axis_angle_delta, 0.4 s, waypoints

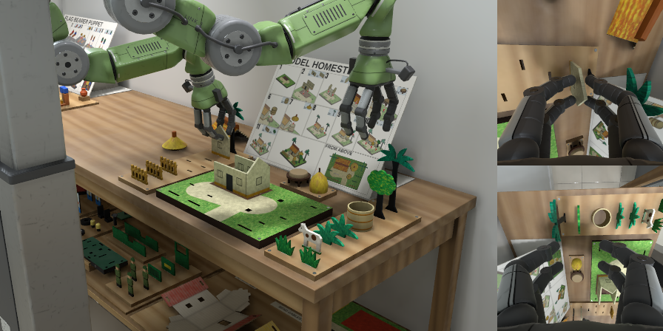R 471 -353 188, 0 0 -100, -100 0 0, 58, tips 18 -37 147, 18 36 147, -18 36 147, -18 -36 147. L 474 116 70, 33 0 -94, 94 1 33, 13, tips 18 14 147, 18 -14 146, -18 -14 147, -18 14 147. Base. Camera -484 -1012 535, 64 68 -35, 73 -69 0

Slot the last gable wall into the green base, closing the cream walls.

right position: 0.0 0.0 0.0; gripper: 5.8; thumb: 0.0 0.0 0.0; index: 0.0 0.0 0.0; middle: 0.0 0.0 0.0; ring: 0.0 0.0 0.0
left position: 0.1 0.1 0.0; rotation: 0.06 0.13 -0.99 0.5; gripper: 0.0; thumb: 0.0 -0.8 0.0; index: 0.0 0.7 0.1; middle: 0.0 0.7 0.0; ring: 0.0 -0.7 0.0
base: 0.0 0.0 0.0
